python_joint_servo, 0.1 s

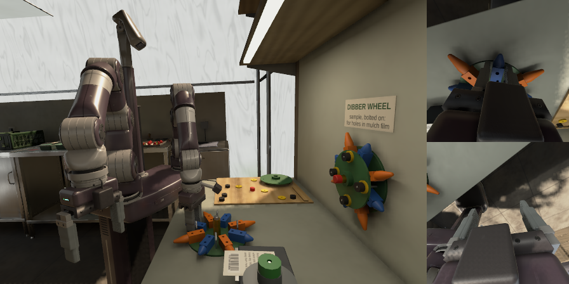R joints 52 -18 41 109 0 49 -52, 229 -402 147, 1 0 -100, 0 -100 0, 94. L joints -53 20 28 102 0 30 -127, 278 -98 27, 0 0 -100, 0 100 0, 34. Torso joints 614. Base. Camera 634 -662 403, -43 89 -15, 90 43 -4
right.servo_j([0.901, -0.318, 0.707, 1.897, 0.004, 0.847, -0.904])
right.gripper.move(0.094)
left.servo_j([-0.921, 0.341, 0.495, 1.783, -0.004, 0.521, -2.220])
left.gripper.move(0.034)
torso.move(0.614)
base.move(0.000, 0.000, 0.000)

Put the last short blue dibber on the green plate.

right.servo_j([0.900, -0.320, 0.707, 1.898, 0.003, 0.847, -0.904])
left.servo_j([-0.921, 0.343, 0.495, 1.783, -0.003, 0.522, -2.225])
left.gripper.move(0.039)
